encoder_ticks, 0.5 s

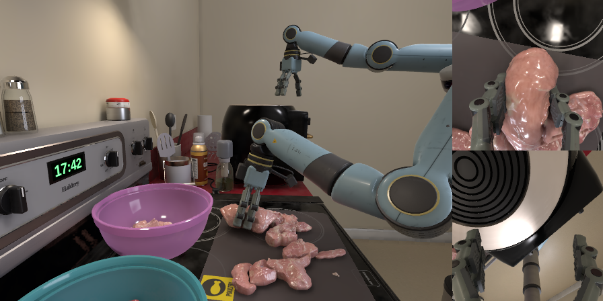R joints 89 -22 25 0 -114 22, 620 5 1267, 0 0 -100, 0 -100 0, 104. L joints 8 32 103 18 -102 52, 431 457 943, 14 24 -96, 76 -65 -6, 49. Torso joints 570. Camera 10 876 1235, 74 -64 -19, -65 -76 1
3064,1793,2331,2042,752,2301,104,2138,2410,3220,2253,891,2639,49,570

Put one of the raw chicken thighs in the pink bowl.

3062,1793,2334,2042,751,2300,104,2212,2542,3291,2406,799,2693,37,570
